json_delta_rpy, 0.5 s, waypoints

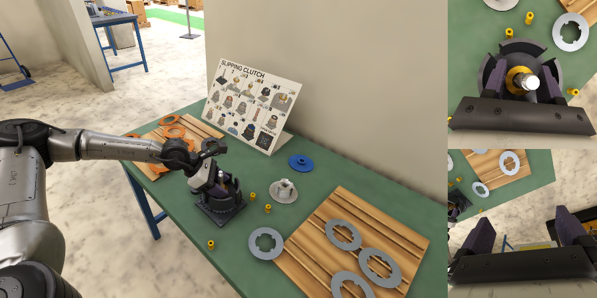R 534 1 437, 0 0 -100, 0 -100 0, 94. L 419 443 97, 58 -43 -69, -59 -80 0, 47. Base. Camera 204 72 613, 39 65 -65, 86 -52 0

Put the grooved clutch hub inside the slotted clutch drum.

{"left": {"position": {"x": 0.2, "y": -0.5, "z": 5.9}, "rotation": {"roll": 0.1, "pitch": 0.0, "yaw": 0.1}, "grip": 0.66}}
